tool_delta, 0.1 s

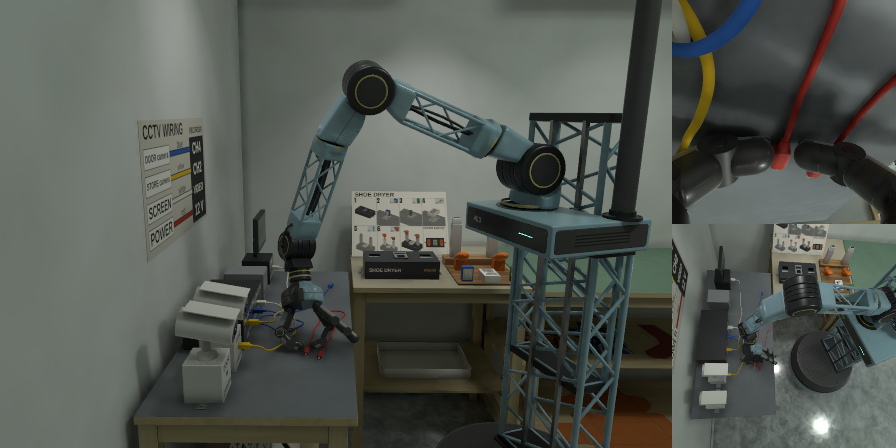R -69 604 1257, 13 88 -45, 99 -11 7, 13, tips 0 -19 157, 30 125 157, 0 17 160, -30 125 157. Camera 611, 0 21 98, 100 -1 0

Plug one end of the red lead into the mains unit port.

R501501502500500500494t500502501m500495500r500500499
